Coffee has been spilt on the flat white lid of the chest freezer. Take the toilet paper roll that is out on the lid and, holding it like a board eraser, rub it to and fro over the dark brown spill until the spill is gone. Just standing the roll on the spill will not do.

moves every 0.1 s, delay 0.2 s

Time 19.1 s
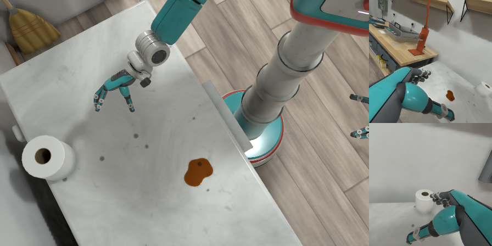C577 R461699305491565425401487501063t510492581i514569582m503570583r492570580l481569568e514649359 L589683296405531504499486599063t510508581i514431582m503430583r492430580l481431568e646638346

Re508511502 L501507501e502507498
Re510512501 L501509501e501508498
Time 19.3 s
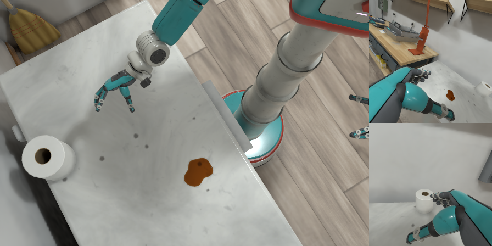C577 R461699304491565425401487501063t510492581i514569582m503570583r492570580l481569568e516651359 L589684296405531504499486599063t510508581i514431582m503430583r492430580l481431568e646639346

Re510514501 L501510501e501510498
R500499501e511516500 L500511501e501511498
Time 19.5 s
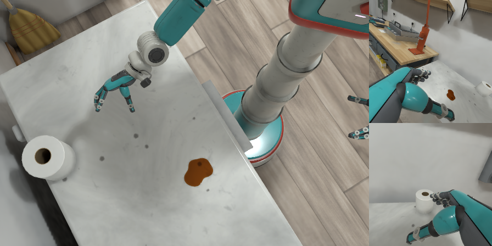C577 R461699304491565425401487500063t510492581i514569582m503570583r492570580l481569568e518653359 L589686296405531504499486599063t510508581i514431582m503430583r492430580l481431568e646641345

Re512517499 L500512501e501512498
Re511518498 L501514500e501513498
